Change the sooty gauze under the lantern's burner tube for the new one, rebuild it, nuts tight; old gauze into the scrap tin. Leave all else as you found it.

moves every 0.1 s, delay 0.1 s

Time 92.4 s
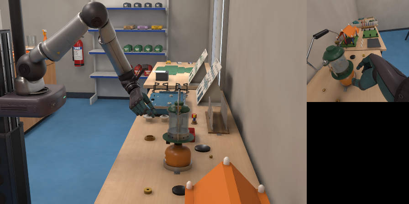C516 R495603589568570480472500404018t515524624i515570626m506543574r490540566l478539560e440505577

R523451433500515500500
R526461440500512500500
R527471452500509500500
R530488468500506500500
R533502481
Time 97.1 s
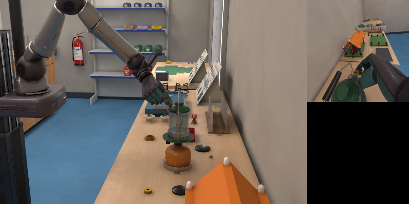C516 R508586560569571486481500402008t516531624i516561626m507545562r490542556l478542551e421492562

R485547458500495500500
R493558448500493500500e512531464
R496562445500493500500e513539459
R496563443500492500500
R496564443500493500500
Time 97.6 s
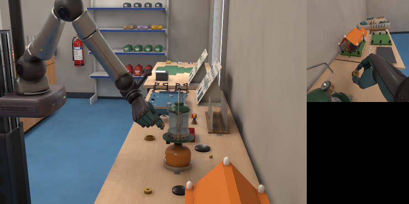C516 R502606543570571492489500401008t516531624i516561626m507545562r490542556l478542551e422500551

R496564443500492500500
R497564444500493500500
R497562448500493500500
R497559455500494500500e497555465
R498553469
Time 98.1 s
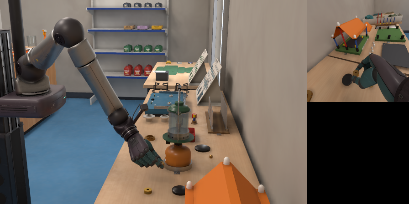C516 R501633519570571500499500400008t516531624i516561626m507545562r490542556l478542551e425521534

R498545483
R499533494
R500522499
R500511501
hold
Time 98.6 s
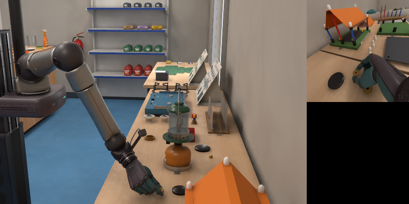C516 R500652511570571502503500400008t516531624i516561626m507545562r490542556l478542551e425538526

hold
hold
Re493505493
Re482512483
Re473519476
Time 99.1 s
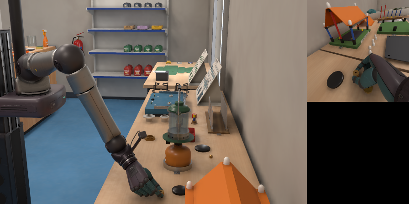C516 R500653511570571502503500400008t516531624i516561626m507545562r490542556l478542551e425539526

Re467523473
Re466528474
R499499500500499499500t500507498i501492497r500501500e465529476
Rt500502499i500497499e475522484
Rt500499500i500501500r500499500
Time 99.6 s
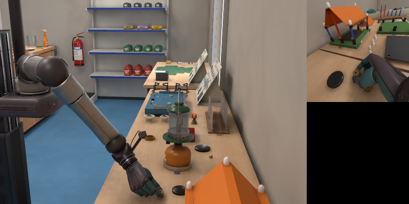C516 R500653511570571502503500400008t516531624i516561625m507545562r490542556l478542551e412549516

Rt500497500i500504500r500499500
Rt500496500i500505500
Rt500483500i500518500m500499505r500500503l500498504
R497497500t499482500i499520500m500499506r500499504l500499503
R491491500m500500506r500499507l501498506
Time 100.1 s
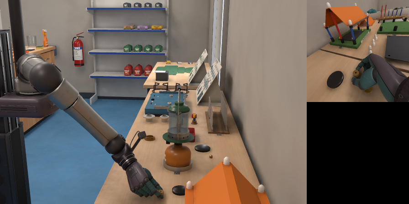C516 R500653511571571502503500400020t516523624i516570626m507545564r490541557l478541552e409552514

R485483500t499494500m500500506
R481473504502496498500i500501500m500499505r500500504l500500503
R482465508504490495500m500499504r500500502l500500502
R491460514507481491500r500500502l500500502e451479486
R501459520509473487500e442492484
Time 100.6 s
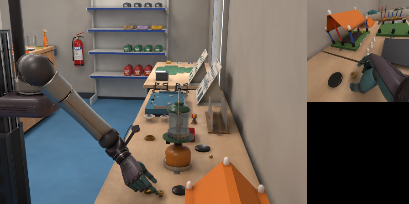C516 R495645512572569507508502400040t515509624i515584625m507544573r490540565l478539558e402545511

R508459525511468485500e437509484
R511459527512466484500e433531485
R512458528512465484500e429557487
R512457526512465484500
R513457525512466484500
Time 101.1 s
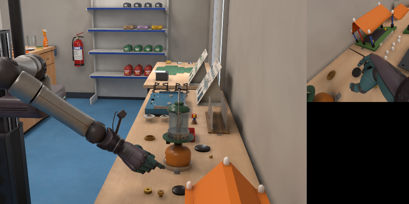C516 R498627524572549549551510414040t515509624i515584625m507544574r490540566l478539559e377550505

R513458523512466484500
R514459524512466483500
R515461526512467483500
R520469532510473486500e539542515
R525478536508480489500e544518508
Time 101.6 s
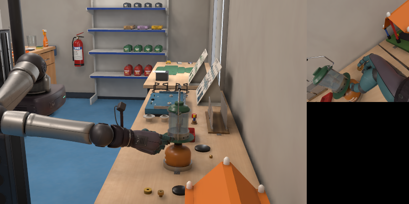C516 R504608537546524586587506451040t515509624i515584625m507544574r490540566l478539560e368588511

R525488535505488494500e539502503
R522496529e529496501
R513499518e517495500
R506500509e508497500
Re502499500
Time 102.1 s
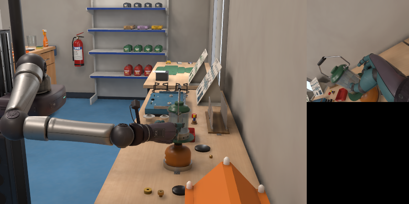C516 R513603549531514594595500469040t515509624i515584625m507544574r490540566l478539560e382591512

hold
hold
hold
hold
R499500502
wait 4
Rt500498501i500503501m499500505r500499501
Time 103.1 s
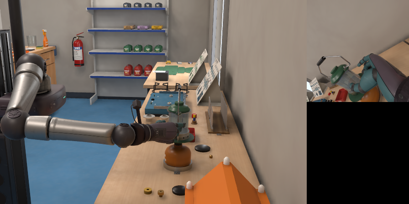C516 R513603550531514594595500469040t515509624i515584625m507544574r490540566l478539560e383591512

Rt500491501i502510501m499505523r500498512l501498505
Rt500484500i504513500m498528543r498508537l501500525
Rt500483498i505516498m497551542r497540553l497524545
Rt500488498i504512498m498553525r497564539l492559538
Rm501531506r498549516l493561514
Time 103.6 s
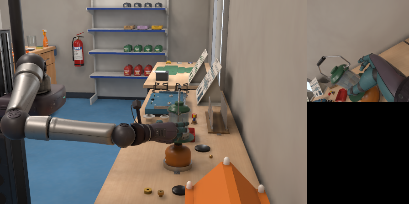C516 R513603550531514594595500469086t515491624i520602625m503581624r487563617l477550600e383591512

Rm501516500r501524500l497535496
Rr501512498l500514494
R500499503l500507497
R503500512l499506497
R506502523
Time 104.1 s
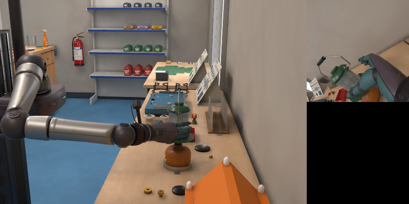C516 R514603550531514594595500469096t515488623i521606624m504606626r488606622l472602603e383591512

R510503536
R512504542499500499500
R511504539e516497502
R508503532
R506502525
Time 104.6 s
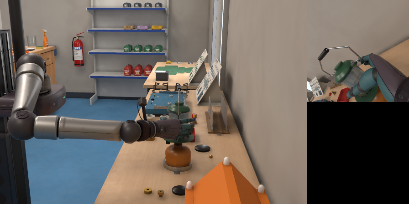C516 R518605565531514594595500469096t515488623i521605624m504606626r488607622l472604602e388592514

R505502521
R503501514
hold
hold
hold
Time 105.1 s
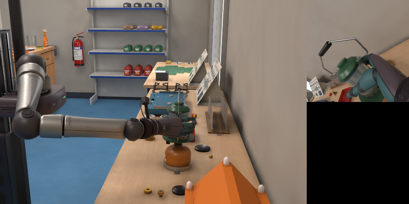C516 R520606571531514594595499469096t515488623i521605624m504606626r488607622l472604602e391591514

Rt500511501i500495501m500494499r500494500l500496502
Rt500517502i500488501m500488500r500488500l500491505
Rt500515501i500489501m500488500r500488500
Rt500511500i500492499m500488500r500489500l501494503
Rt500499500i500499500m500493500r500494500l501494502
Rt500510501i500498501m500499500r500499500l500497501
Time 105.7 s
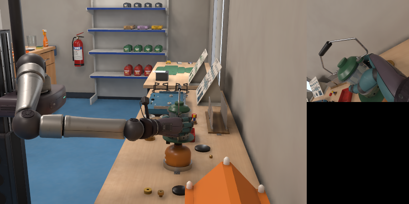C516 R520606571531514594595499469076t515503624i521593626m504593625r488593622l472595607e391592514

Rt501523499i500493501m500498500r500498500
Rt502533497i500488501m500496500r500497500l500501500
Rt502529498m500493500
Rt501529497i500485500m500491499l500499501e503492497
Re505483494
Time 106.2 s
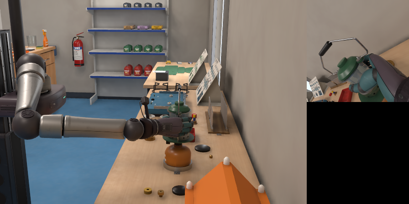C516 R520606571531514594595499469073t515505625i521593626m504594625r488594621l472593608e391592514

Re507477493
Rm500491500e507476493
Re507476494
Re508476495
Re509476496
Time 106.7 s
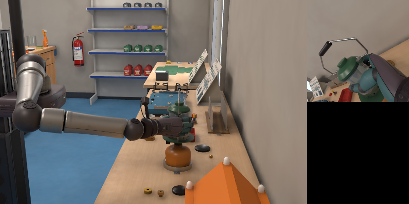C516 R520606571531514594595499469073t515505625i521593626m504593625r488593621l472591609e393583512

Re510477497
Re510475497
R499497501
R499493501
R499489501
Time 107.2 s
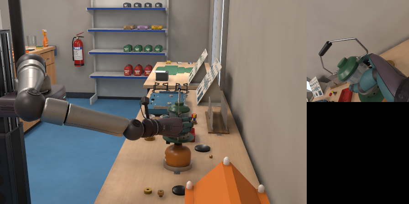C516 R520606571531514594595499469073t515505625i521593626m504593625r488593621l472591609e397573510

R499485501
R499484500
R499484500
R499479500500500501500
R499471501
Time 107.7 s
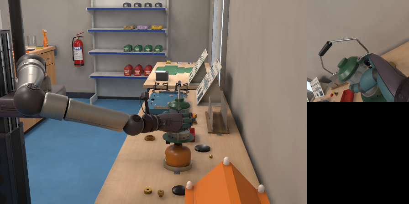C516 R520601571531514594595499469073t514505625i521593626m504593625r487594621l472591609e397569509

R499461501
R499454501
R499449500
R498448501
R492454501
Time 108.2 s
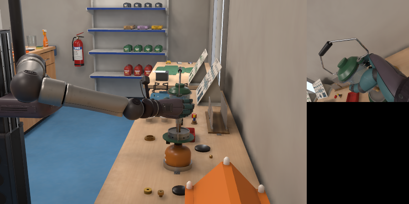C516 R520585571531514594595500469073t514505625i521593626m504593625r487594621l472591609e396556508

R483463501
R470478500
R458493499
R453512499
R455529499501499499500
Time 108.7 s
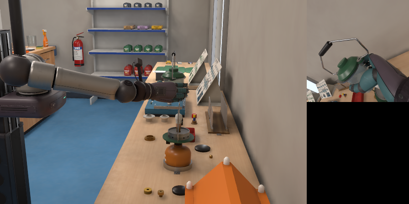C516 R512572571531515594595501468073t514505625i521593626m504593625r487594621l472591609e387545507

R459544500
R463554500
R466559501e472542499
R468562501
R471563501
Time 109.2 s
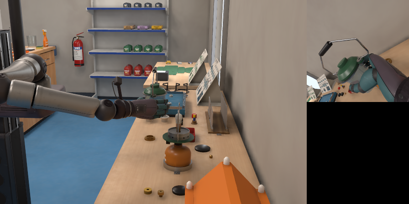C516 R495590570531513594595500469073t514505625i521593626m504593625r487594621l472591609e372561505

R475565501t503528497i499485501r501495501
R479565501
R482564500
R486560501
R491556501
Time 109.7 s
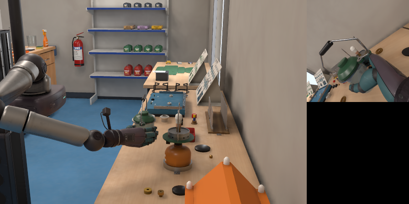C516 R485618570531513594595500469073t515506625i520593626m503594625r488593622l472591609e364580508

R495548501
R497539501
R498528501
R499520501e506507503
R500513501e507502501
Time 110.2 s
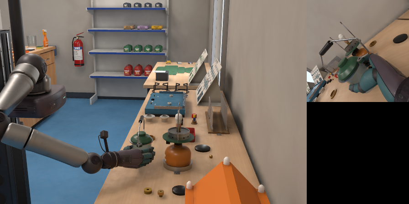C516 R482638570531513594595500469073t515506625i520593626m503594625r488593622l472591609e365592512

R500511501e507500500
R499508501t501528497m501491500r500496500e505500500
hold
R499501500
hold
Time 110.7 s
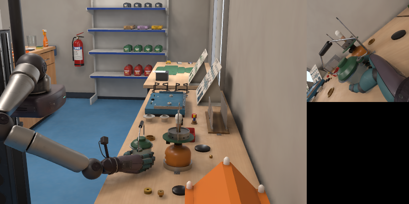C516 R482643570530513594595500469073t515506625i520593626m504594625r487594622l472591609e367593513

hold
Rt500520499i500489501m500493500r500497500
Rt500506500i500497500m500498500r500499500
Rt500499500i500501500m500501500r500501500l500501500
R499500499t500497500i500504500m500504500r500504500l500503499
R498499496t500494500i499505500m500506500r500505500l500506498
R497498491t500484498i500509499m500511500r500508500l501509496
R495497485t500486498i500508499r500507500l501508496
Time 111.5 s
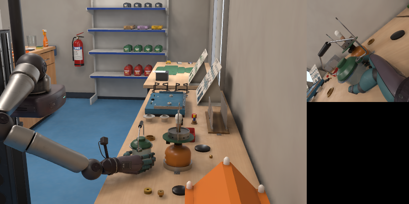C516 R482643569531514594595500469085t515499625i521599626m504599625r488599622l472595607e367593512

R492496479t500492499r500507500l500508496
R489495468l499505497
R486494460i500501500
R485493455
R485492456
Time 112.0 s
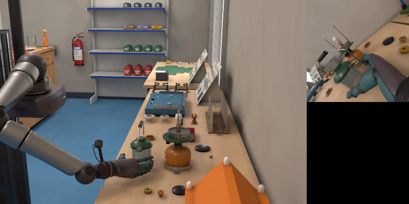C516 R478641557531514594595500469096t515488623i521606624m504606625r487607622l472602603e365588510

R487493464
R490495474
hold
R498499495
hold
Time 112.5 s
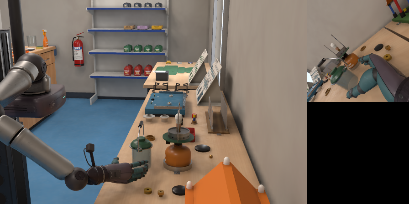C516 R474639544531513594595500469096t515488623i521606624m504606625r487607622l473602604e362581509

hold
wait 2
Rm500497500
Ri498500500m500480497r500487501l500499500
Ri496500499m500452483r500460494l502475506
Ri495500499m502446459r502439468l505446492
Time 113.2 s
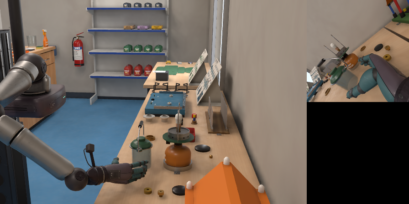C516 R474639544530513594595500469096t515488623i520606624m504591624r487597623l473599605e363581508

Rm502464456r503451450l506443464
Rm502487470r502478457l504468454
Rr501496479l501494467
Rm500499496l500501487
Rr500500498
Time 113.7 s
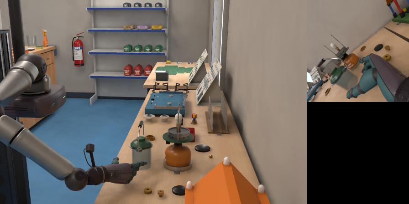C516 R474639544530513594595500469070t515488623i515602625m506544576r490540570l478539562e363581509

Rr500501497l500500498
Rr500500498
Rr500500498
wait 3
R498489498499501500500t500508502i500496501
R498476495499502501500t500518502i500489501
R500457492497507503500i500491500
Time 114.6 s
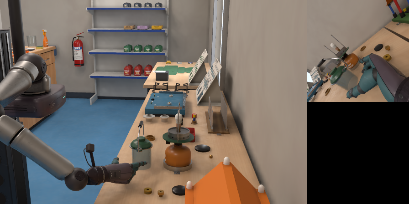C516 R474639544531514594595500469067t515490623i515600626m506543575r490540566l478539559e362581508

R504443492495512506500t500512500i500494499
R510435497491520511500t500510500i500493499
R514436503489527514500t500511500i500491500
R517442510488530516500t500511500i500490500
R517450515487531517500t500509500i500489500
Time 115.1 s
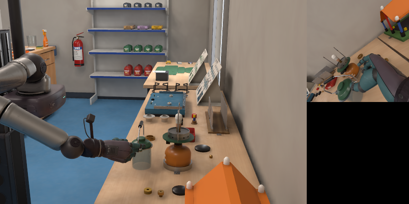C516 R477617541547526584586506450037t515512625i516584626m506543575r490540566l478539559e352562507

R519460522487530518500t500499500i500499500e513486496
R520468528488530517500t500498500i500498500e546473492
R522478536488531516500t500503500i500495500e582456492
R524486543487531515500e613445502
R526494550487530514500t500502499i500498499e633453517
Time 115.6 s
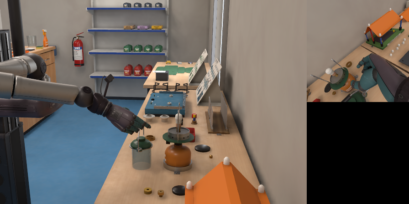C516 R486601549567554551553513416027t515518625i516575626m506543575r490540566l478539559e360551506

R527499554487529514500t501512497i501488497m500500498r500501498l501500499e641470535
R528504554488528514500t499501500i499499500m500501500r500501500l501500500e635489550
R533509548490524512500t499499501e615502556
R538514537492518510500m500500501r500500501l500500501e589511554
R542518521495511506500e560514542
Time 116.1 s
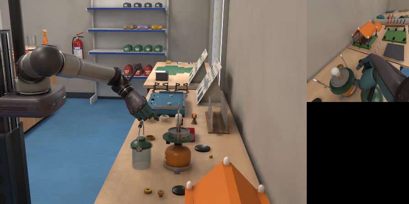C516 R498602569567573512513504401018t515524624i515570625m506544574r490541566l479539559e415539518

R542519507e537516528
R536516499499502501500e521514516
R528513497
R522509498
R517506498
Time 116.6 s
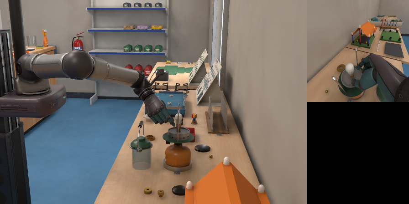C516 R515609573564577502503500400020t515522625i515571626m506543574r490540566l479539560e432545531

R510503499
hold
hold
hold
hold
hold
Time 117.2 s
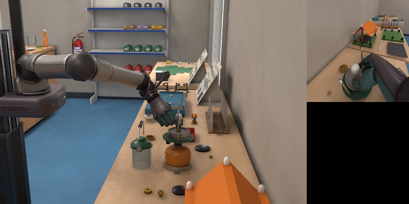C516 R520611572564577502503500400020t515522625i515571626m506543574r490540566l479539560e434546532

R499499499
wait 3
Rt500505500i500497500
Rt500507500i500494500
Rt500507500i500494500
Rt500506500i500494500
